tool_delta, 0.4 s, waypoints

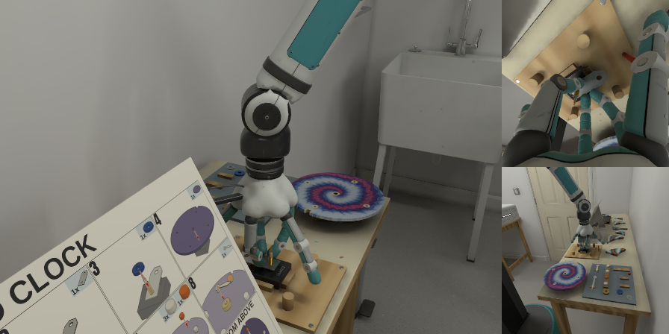R 25 477 655, 1 100 -4, 45 3 89, 17, tips 0 -17 147, 107 -35 134, 9 13 146, -9 13 147, -102 -33 138. Base. Camera 524, 0 43 90, 100 -1 0

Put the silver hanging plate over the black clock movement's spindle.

R501500504500500500485t500503498i500500500m499498499r502497498l500500499 B500500500
